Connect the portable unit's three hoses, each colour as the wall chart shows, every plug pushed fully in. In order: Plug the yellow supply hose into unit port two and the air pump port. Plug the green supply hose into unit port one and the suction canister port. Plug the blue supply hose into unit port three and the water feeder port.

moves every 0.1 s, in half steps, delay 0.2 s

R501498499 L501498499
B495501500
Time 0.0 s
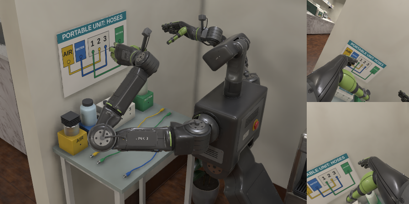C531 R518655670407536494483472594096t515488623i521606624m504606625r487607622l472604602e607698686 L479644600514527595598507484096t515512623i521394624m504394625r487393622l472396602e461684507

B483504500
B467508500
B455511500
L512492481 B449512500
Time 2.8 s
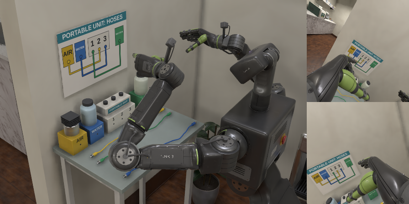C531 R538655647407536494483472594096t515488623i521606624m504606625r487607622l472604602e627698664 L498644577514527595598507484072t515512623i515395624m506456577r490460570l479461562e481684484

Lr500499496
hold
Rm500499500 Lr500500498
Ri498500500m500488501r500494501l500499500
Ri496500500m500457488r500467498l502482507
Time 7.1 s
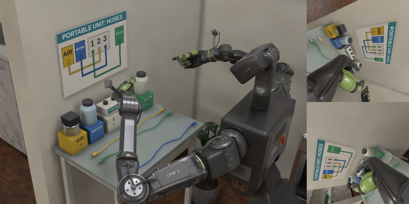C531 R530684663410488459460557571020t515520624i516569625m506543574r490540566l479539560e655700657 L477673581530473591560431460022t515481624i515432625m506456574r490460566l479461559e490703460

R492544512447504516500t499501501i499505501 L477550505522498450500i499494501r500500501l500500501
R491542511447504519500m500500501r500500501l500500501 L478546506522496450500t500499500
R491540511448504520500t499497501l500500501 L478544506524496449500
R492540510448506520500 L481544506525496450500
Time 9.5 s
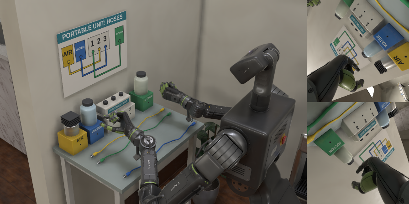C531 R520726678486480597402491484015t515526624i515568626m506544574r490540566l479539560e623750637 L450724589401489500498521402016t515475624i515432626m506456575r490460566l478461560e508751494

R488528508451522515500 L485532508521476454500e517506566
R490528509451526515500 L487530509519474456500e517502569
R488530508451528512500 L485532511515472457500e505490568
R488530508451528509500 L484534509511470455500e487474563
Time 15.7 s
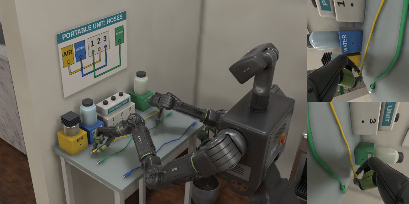C531 R514758679534565568412497547001t514536624i516559626m506545563r490542556l478541551e591748629 L442759588441565451565502424001t514464624i516441626m506455563r490459556l479459552e509746523

R470468438499452499500t503519493i503481492 L508470482497548497500t503478491i504524490e472496425
R463474436499452499500t503518494i503482493 L505476482497548497500t504474489i504526488
R459478434499452499500t503519493i503481492 L501478483500548497500t505472488i504529486
R456482434499452499500t503522491i504478491 L498482486500548497500t506469486i505531484
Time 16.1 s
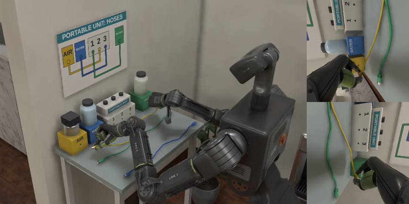C531 R507751666508565576401499512001t514536624i516558626m506545563r490543556l478542551e595748631 L443752585428565474534500406000t513464624i517442626m506455562r490457556l478458551e503745507

R454486434499452499500t503519493i503481493 L495486488499548499500
R450490440497450500500t504522492i504478491 L491490490499550499500
R450492445497450500500t504525490i505475489 L488494492499550496500t507469485
R451498452496452498500t504528488i505472487 L485496495499548496500
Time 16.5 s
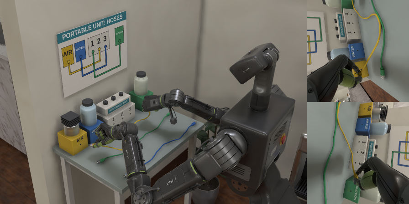C531 R495748652482565573403500476001t514536624i516559626m506545563r490543556l478542551e594747632 L441750583424565501498498400000t512464624i516442626m506455562r490457556l478458551e498741492

R451500458497452500500t505530486i506469484 L483498499500548497500
R455502468499450499500 L480500502499548499500
R459502478499452499500 L477502502499548499500
R466502493497458500500 L477500505500542497500
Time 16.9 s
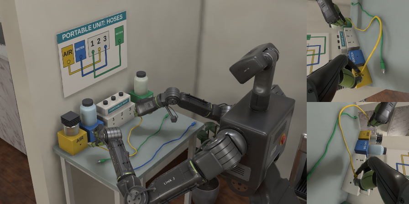C531 R483748643458567561418501442000t514536624i516558626m506545563r490543556l478542551e591742636 L438750584431567526462497407000t513463624i516442626m506455562r490457556l478458551e493732485

R476502500497466500500 L483500508500534497500t508470486
R483500508497478500500 L488500511500524500500t507473488i505528486
R488500508497486500500t505527488i505473487 L490500509500514500500t506481493i503520492
R494498505t504519493i503480492 L495498507500506500500t505485495i502515494
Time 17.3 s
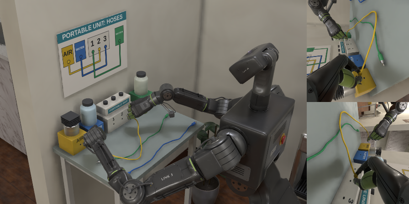C531 R476749641444568548435501424000t514537624i516558626m506545563r490543556l478542551e588736639 L434751586440568543440498420000t513464624i516442626m506455562r490457556l478458551e490728489

R500498503500498500500t503514495i502485494
R503498500 Lt503485495
Lt502485495
hold
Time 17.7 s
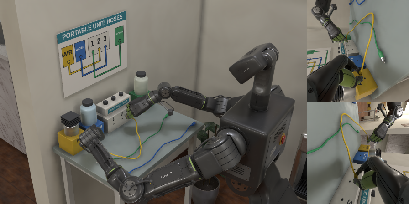C531 R475749642443568546438501422001t514536624i516559626m506545563r490543556l478542551e587735639 L433751587442568544438498422002t516464624i516441626m506455562r490457556l478458551e490728491

hold
hold
R506498500 L504496502
Lt501484495
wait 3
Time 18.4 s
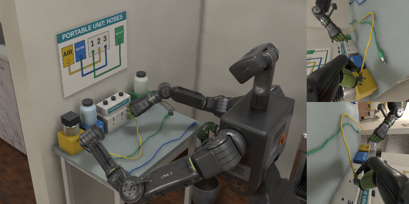C531 R475750642443568546438501422001t514536624i516559626m506545563r490543556l478542551e588735640 L433751587441568544438498421002t516465625i516442626m506455562r490457556l478458551e490728491

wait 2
R501506501501500501500t503514496i503486495 L501506501500502500500t500485495i502515495
R501516501t502513496i502487495 L498516504501502501500t500486495i502514495
R501522504503498503500i502487496 L497522506503502503500
R500522506t502513496 L497522508503502503500t501487496
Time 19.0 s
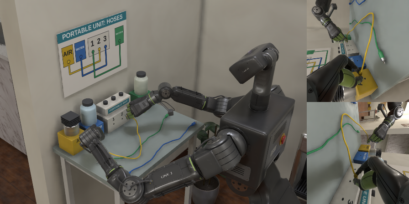C531 R475751642443567547438501422001t514535624i516558626m506545563r490543556l478542551e588736639 L433752587442568545437498422002t515464625i516441626m506455562r490457556l478458551e490729492

R498522507501500504500i502488496 L494520508503502503500i502513496
R495520507503500506500 L492518510501504504500
R494514508t502512497 L492512510
R494508508t502512496 L492504510
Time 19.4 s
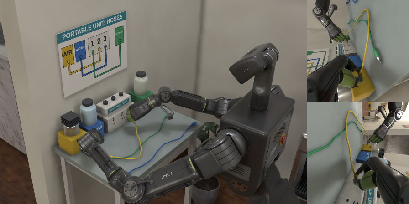C531 R474756644441565547438501421001t514535624i516559626m506545563r490543556l478542551e589738638 L431757589441566547436498423002t515464625i516441626m506455562r490457556l478458551e491731495

R494500505 L493500507t500488496
R495498507 L494498505
R495496507 L494496505
R495496507 L494496505
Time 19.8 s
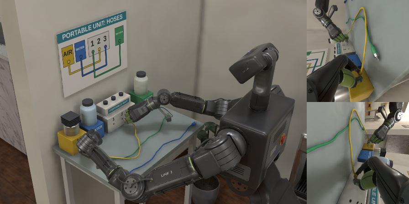C531 R472758645440564548438501421001t514535624i516558626m506545563r490543556l478542551e588737638 L429759591441565548435498424002t514464624i516441626m506455562r490457556l478458551e491730498

R495496507 L494496505t501487496i503514495
R494498508 L493496507t501484495i503517494
R495498507t502515495i502486495 L494496508t501482493i503519492
R497498506t502517494i503484494 Lt501480492i503521491
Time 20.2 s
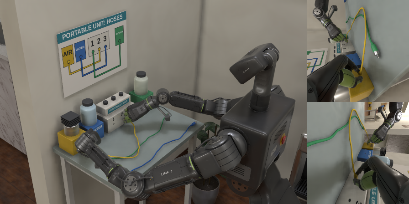C531 R471758646440565547438501421001t515535624i516558626m506545563r490543556l478542551e586736637 L428759592441566548435497424001t515464624i516441626m506455562r490457556l478458551e490729500

Rt502519493i503481492 Lt501477491i504523490
Rt502521492i504479491 Lt501475490i505525489
Rt502524491i504477490 Li504525489
Rt502525490i503476489 Lt501476490
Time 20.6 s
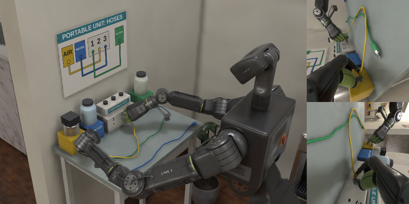C531 R471758646440565547438501421001t515535624i516558625m506545563r490543556l478542551e586736637 L427759592441566547435498424001t516464624i516442626m506455562r490457556l478458551e490729501

Lt500476490
hold
hold
hold
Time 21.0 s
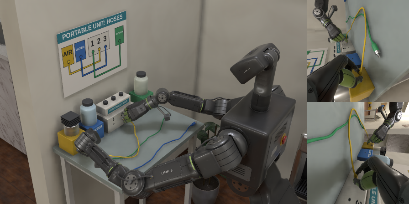C531 R471758647440565547438501421001t514536624i516558625m506545563r490543556l478542551e586736637 L427759592441566547435497424001t516464624i516442626m506455562r490457556l478458551e490729501

R497498506 L494496505
R494498508 L493498507
R494498511 L491496508
R492500512 L490496509
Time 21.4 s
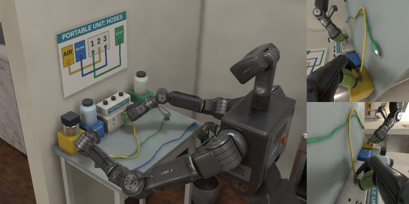C531 R471758646440565547438501421001t514536624i516558625m506545563r490543556l478542551e585736637 L427759592442566547435497424001t516464624i516442626m506455562r490457556l478458551e490729501

R491500514 L487498509
R489498515 L485498511
R488498516 L488498511
R489498515 L490496509
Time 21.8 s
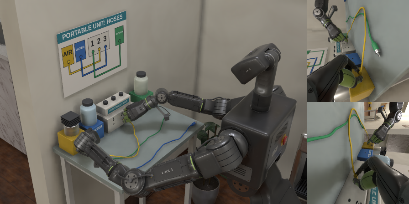C531 R470758647440565547439501421001t516536624i516558625m506545563r490543556l478542551e585735637 L426759593442566548435498424000t516464624i516442626m506455562r490457556l478458551e490728503

L490496509
R494498514 Lt499476490
hold
L490496509
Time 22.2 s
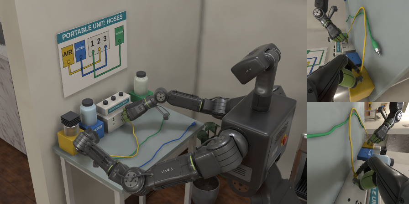C531 R469758647440565547439501421001t516536624i516558625m506545563r490543556l478542551e584735637 L426759593442566547435497424000t516464624i516442626m506455562r490457556l478458551e490728503

hold
R495498510 L493496507
R498498507t500524490 L496496504t498476490
R500498503 L500498503
R503498500 L503498500
R504498499 L507498499
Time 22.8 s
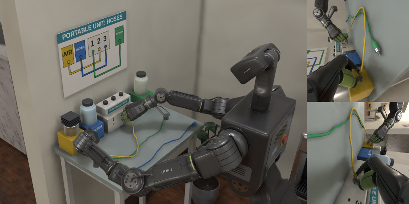C531 R469758647440565547438501421001t516535624i516558625m506545563r490543556l478542551e585735637 L426759593441566547435497424001t515464624i516442626m506455562r490457556l478458551e490728502

R506498497 L510496496
R507496496
R506496497t501521492i504480492
Rt500514495i502487495
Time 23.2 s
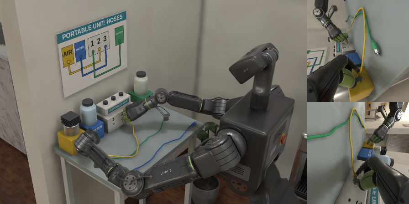C531 R470758647440564548438501421001t514535624i516558625m506545563r490543556l478542551e586736637 L427759593441565547436498423001t513464624i516442626m506455562r490457556l478458551e490729500

Rt501517494i501484494
Rt502519493i499482492
Rt504517495i502484494
Rt503512497i501489496
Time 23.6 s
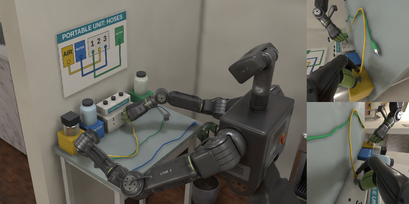C531 R470758647440565548438501422001t512536624i516558626m506545563r490543556l478542551e586736637 L427759592441565547436497423000t512464624i516442626m506455562r490457556l478458551e490729500

Rt504514496i502486495 L506496500
R503496500t503512496i501489496 L503498500t502482493i504520492
R501496501t501504499i501496499 L503496500t500494498i501507498
Rt500499500i500501500 Lt500501500i499499500
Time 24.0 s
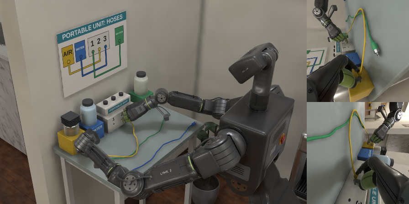C531 R470758647440564548438501421001t513535624i517558626m506545563r490543556l478542551e586736637 L426759592441565547436498423000t512464624i516441626m506455562r490457556l478458551e490729500

Rt500497500i500503500 Lt500503500i499497500
Rt500495500i500505500 Lt500505500i499495500
Rt501490499i499510499m500499505r500498504l500498504 Lt502510500i499490499m500501505r500502504l500502504
Rt502492500i499507500m500499504l500499503 Li498492499m500501504l500501503
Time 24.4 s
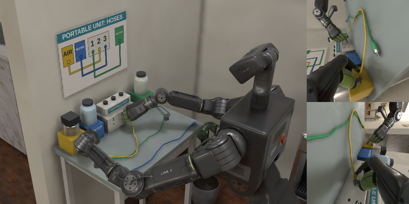C531 R470758647440564548438501421006t513532625i517561626m506545563r490543556l478542551e586736637 L427759592441565548436498424006t512467624i516438626m506455562r490457556l478458551e490729500

Rt502496500m500498507r500498507l501498506 Lt502505500i499496499m500501507r500502507l501502506
Rm500499507r500500504l501499503 Lm500500503l500500503
Ri499500500m500498504r500500504l500500503 Lm500502505r500500504l500500503
R504496499m500500502r500500502l500500502 Lt501500500m500501504r500500502l500500502
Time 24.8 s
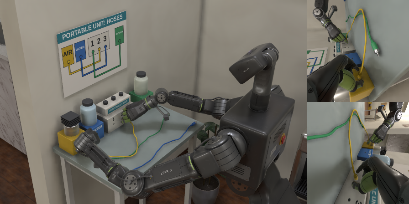C531 R470758647440564548438501421016t515525624i516569626m506543570r490541562l479539556e586736637 L427759592441565548435498424017t514475624i515431625m506456569r490460563l478460556e490729500

R509488498m500501502r500500502 L507488496r500500502
R514478495500502500500m500501502r500500502 L512480492500498500500m500500502r500500502
R522472491500512500500l500500501 L516472488501488499500m500499502l500500501
R526470490500526500500m500500501r500499501 L520470487501478499500
